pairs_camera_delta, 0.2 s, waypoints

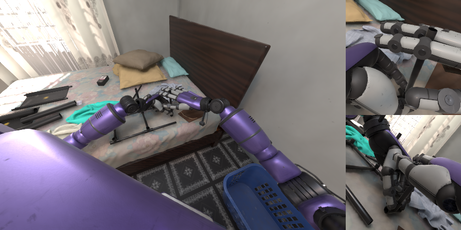R 28 -28 875, -37 40 84, -68 -73 5, 72, tips 114 165 143, 56 253 166, 7 273 172, -38 256 168, -84 217 144. L -19 -36 915, 75 49 45, -1 69 -72, 9, tips 30 -55 218, 31 -105 218, 10 -76 114, -17 -72 101, -38 -72 92. Camera 671, -1 -69 -72

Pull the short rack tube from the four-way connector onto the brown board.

R: position x=+0 y=-1 z=+1 rotation rx=+0.1 ry=+0.2 rz=-0.3 grip=-17 thumb thumb_x=-12 thumb_y=+14 thumb_z=-11 index index_x=-6 index_y=-3 index_z=+4 middle middle_x=+1 middle_y=-5 middle_z=+6 ring ring_x=+7 ring_y=-2 ring_z=+2 little little_x=+13 little_y=-2 little_z=+5 | L: position x=-1 y=+12 z=+11 rotation rx=-0.8 ry=-1.2 rz=+0.4 grip=-9 thumb thumb_x=-2 thumb_y=-19 thumb_z=-5 index index_x=-1 index_y=+13 index_z=-4 middle middle_x=+0 middle_y=-2 middle_z=-3 ring ring_x=-1 ring_y=-2 ring_z=-3 little little_x=+0 little_y=-1 little_z=-3
